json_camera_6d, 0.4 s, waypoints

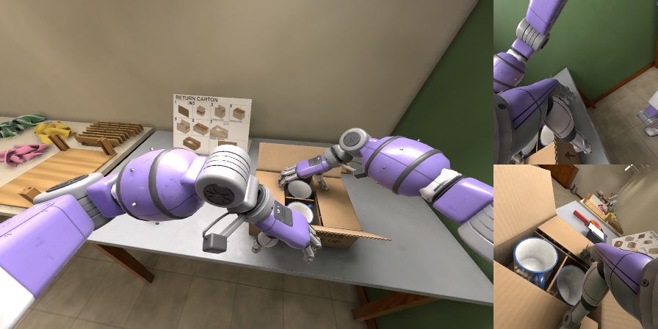R 198 84 586, 0 73 69, -99 -9 10, 96, tips 15 -31 112, 21 123 112, 4 125 114, -12 125 110. L 72 181 342, 0 75 66, -99 -9 11, 90, tips 15 6 124, 21 -99 125, 4 -99 125, -12 -100 122. Base. Head 7 41. Camera 1339, 0 -75 -66
{"right": {"position": [0.198, 0.084, 0.586], "rotation": [-0.137, 0.681, -0.719, -0.991, -0.092, 0.101], "gripper": 0.096, "thumb": [0.015, -0.031, 0.112], "index": [0.021, 0.123, 0.112], "middle": [0.004, 0.125, 0.114], "ring": [-0.012, 0.125, 0.110]}, "left": {"position": [0.072, 0.181, 0.342], "rotation": [-0.138, 0.655, -0.743, -0.990, -0.088, 0.107], "gripper": 0.090, "thumb": [0.015, 0.006, 0.124], "index": [0.021, -0.099, 0.125], "middle": [0.004, -0.099, 0.125], "ring": [-0.012, -0.100, 0.122]}, "base": [0.000, 0.000, 0.000], "head": [0.131, 0.720]}

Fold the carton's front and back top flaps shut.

{"right": {"position": [0.198, 0.086, 0.587], "rotation": [-0.138, 0.679, -0.721, -0.990, -0.093, 0.102], "gripper": 0.096, "thumb": [0.014, -0.029, 0.112], "index": [0.021, 0.124, 0.112], "middle": [0.004, 0.124, 0.114], "ring": [-0.012, 0.125, 0.109]}, "left": {"position": [0.081, 0.142, 0.386], "rotation": [-0.136, 0.655, -0.744, -0.991, -0.086, 0.105], "gripper": 0.090, "thumb": [0.015, 0.006, 0.124], "index": [0.022, -0.099, 0.125], "middle": [0.004, -0.099, 0.125], "ring": [-0.012, -0.100, 0.121]}, "base": [0.000, 0.000, 0.000], "head": [0.131, 0.720]}
